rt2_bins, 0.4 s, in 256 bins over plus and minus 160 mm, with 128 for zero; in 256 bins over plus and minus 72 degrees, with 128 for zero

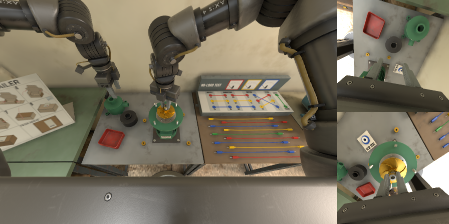R 444 12 260, 0 0 -100, -43 -90 0, 18. L 517 252 280, 0 0 -100, 100 1 0, 53. Base. Head 0 55. Camera 122 0 667, 57 0 -82, 0 -100 0

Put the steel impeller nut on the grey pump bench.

0 136 111 160 128 128 120 255 120 102 129 128 128 128 157 128 128 128 128 128
